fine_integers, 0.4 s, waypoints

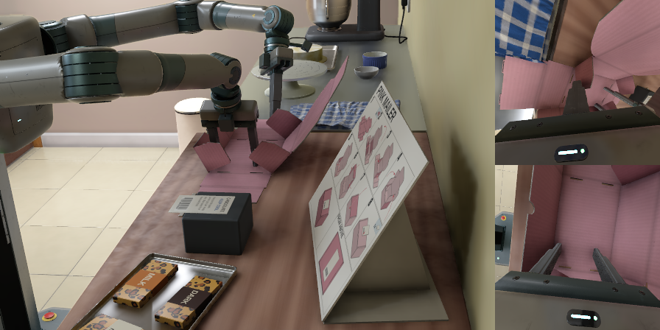R 647 22 18, 0 32 -95, 100 1 0, 79. L 708 223 72, 2 -50 -87, 52 -74 44, 0. Base. Camera 1027 -1434 619, -22 90 -38, 98 21 -6
64735,2241,1771,-20375,-20539,-3341,7932,70788,22278,7169,25311,7102,-1656,0,0,0,0

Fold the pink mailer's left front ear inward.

64784,2029,-212,-20398,-20628,-3207,7936,71093,25959,6746,25333,7107,-1729,16,0,-11,4
